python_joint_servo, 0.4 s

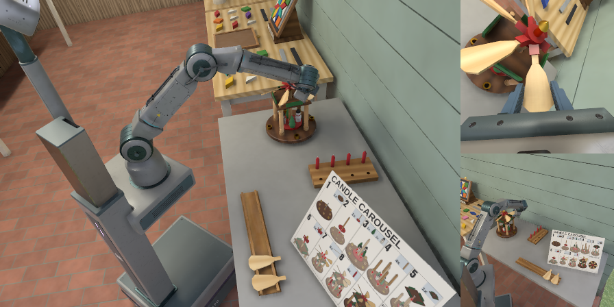R joints 40 44 -8 72 57 62 -161, 645 -357 249, 62 33 -71, 77 -13 62, 46. Torso joints 484. Base. Camera -387 -927 1027, 51 53 -67, 62 -77 -14
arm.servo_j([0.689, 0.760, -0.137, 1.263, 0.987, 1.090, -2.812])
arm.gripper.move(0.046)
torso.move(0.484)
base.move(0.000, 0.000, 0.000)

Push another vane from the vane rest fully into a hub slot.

arm.servo_j([0.677, 0.743, -0.131, 1.297, 0.991, 1.068, -2.817])
arm.gripper.move(0.036)
